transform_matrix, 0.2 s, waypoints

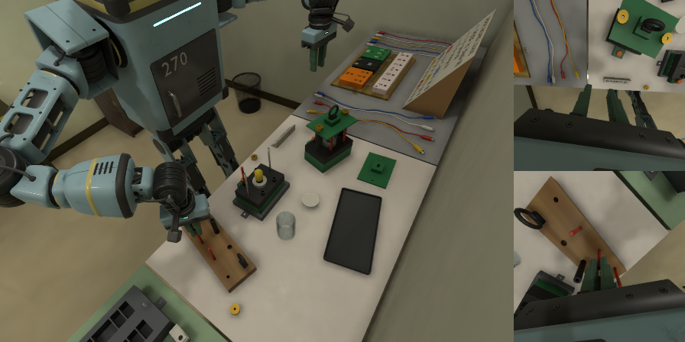R 369 -344 94, 0 0 -100, -63 -78 0, 6. L 386 269 282, 1 0 -100, -17 -99 0, 29. Base. Camera 766 -492 731, -45 48 -75, 80 60 -10
right matrix: 0.778 -0.628 -0.003 0.369 -0.628 -0.778 -0.003 -0.344 -0.001 0.004 -1.000 0.094; gripper: 0.006
left matrix: 0.986 -0.165 0.005 0.386 -0.165 -0.986 -0.004 0.269 0.006 0.003 -1.000 0.282; gripper: 0.029
base: 0.000 0.000 0.000

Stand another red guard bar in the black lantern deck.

right matrix: 0.778 -0.628 -0.005 0.367 -0.628 -0.778 -0.003 -0.339 -0.002 0.005 -1.000 0.133; gripper: 0.005
left matrix: 0.986 -0.165 0.005 0.385 -0.165 -0.986 -0.004 0.269 0.006 0.003 -1.000 0.282
